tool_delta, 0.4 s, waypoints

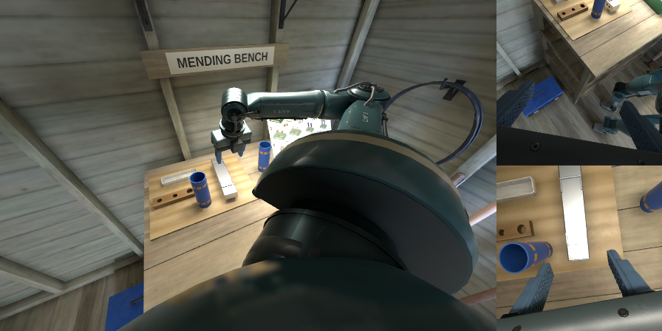R -63 350 448, -15 95 28, 88 -1 48, 70. L -425 232 -102, 23 73 65, 93 2 -36, 110. Base. Head -57 41. Camera 577, 0 66 75, 100 0 0

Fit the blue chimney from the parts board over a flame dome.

R517383522511500469505 L500500500
